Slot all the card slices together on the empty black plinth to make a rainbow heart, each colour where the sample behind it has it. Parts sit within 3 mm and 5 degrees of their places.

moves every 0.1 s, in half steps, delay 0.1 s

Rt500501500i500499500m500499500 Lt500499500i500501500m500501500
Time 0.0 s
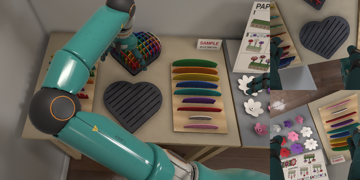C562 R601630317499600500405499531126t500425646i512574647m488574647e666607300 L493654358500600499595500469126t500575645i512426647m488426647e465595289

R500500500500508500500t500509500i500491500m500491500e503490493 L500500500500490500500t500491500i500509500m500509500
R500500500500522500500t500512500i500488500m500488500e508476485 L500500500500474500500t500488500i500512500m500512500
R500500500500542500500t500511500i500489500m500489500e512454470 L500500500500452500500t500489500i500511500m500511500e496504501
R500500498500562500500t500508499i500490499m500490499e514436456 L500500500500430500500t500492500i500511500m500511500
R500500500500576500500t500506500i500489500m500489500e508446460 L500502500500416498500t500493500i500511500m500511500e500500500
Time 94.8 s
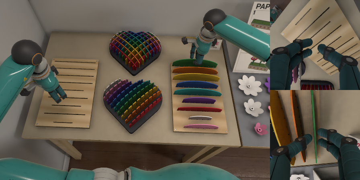C562 R567686387499600507503493600010t500486646i512513647m488513647e617625327 L433671334500600500431500572010t500514646i512487646m488487647e405633268

hold
hold
R500500500t500505500i500494500m500494500
hold
Rt500505500i500494500m500494500
Rt500505500i500495500m500495500
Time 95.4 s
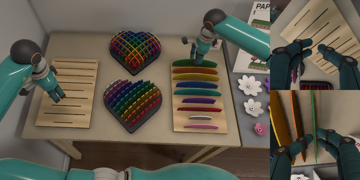C562 R567686387499600507503493600002t500490646i512509647m488509647e617625327 L433670335500600500431500572010t500514646i512487646m488487647e405633269

Rt500505498i500496498m500496498
Rt500512494i500490495m500490495
Rt500519489i500485492m500485492
Rt500520488i500484492m500484492
Rt500520489i500484492m500483492
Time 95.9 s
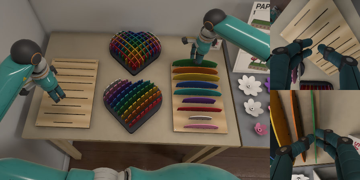C562 R567686387499600507503493600000t500492645i512507647m488507647e617625327 L433671335500600500431500572010t500514646i512487646m488487647e405633269

hold
R500496500
R500482500
R500462500
R500436500e493466493
R498414498500496500500e487456492
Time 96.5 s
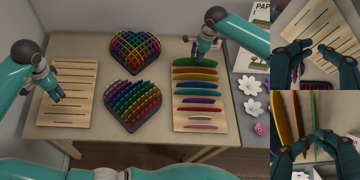C562 R567680387499600507503493600000t500492645i512507647m488506647e616621326 L433670335500600500431500572010t500514646i512487646m488487647e405633269

R484412490500484500500e484460490
R464428477500466500500e482466490
R438460461500440500500e481478495
R417486445500418500500e480492499 L500500500
R410500440500410500500e476502501
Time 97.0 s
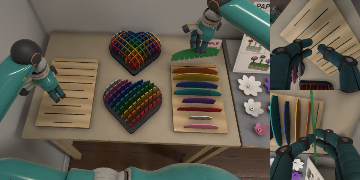C562 R557662380497600507468493594000t500492645i512507647m488506647e611614324 L433670335500600500431500572010t500514646i512487646m488487647e405633269

R410502440500410502500e468504505
R408500441500410502500e458504504
R408502441500408500500e450504501
R408500441500408500500
R408498439498410502500
